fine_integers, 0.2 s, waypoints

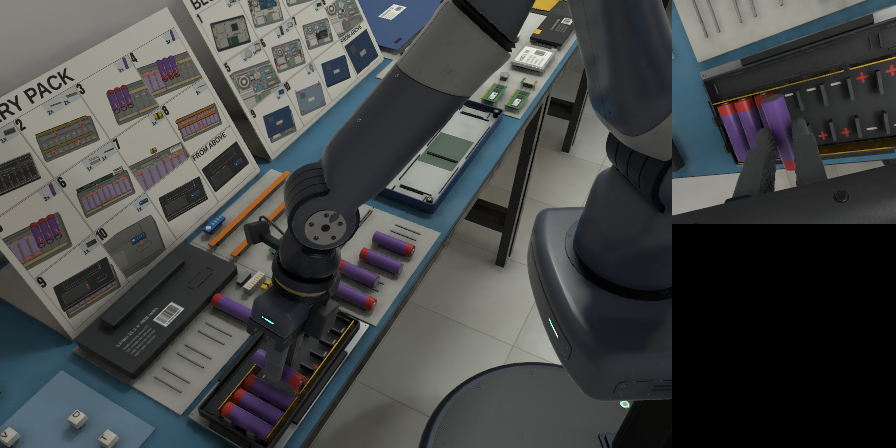R 520 138 52, 24 15 -96, -52 -81 -26, 17. Camera 464 591 687, -2 -74 -68, -100 4 -1
51984,13778,5175,-27885,8458,-2817,1683

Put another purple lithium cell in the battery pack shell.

52029,13723,5145,-27846,8470,-2843,0
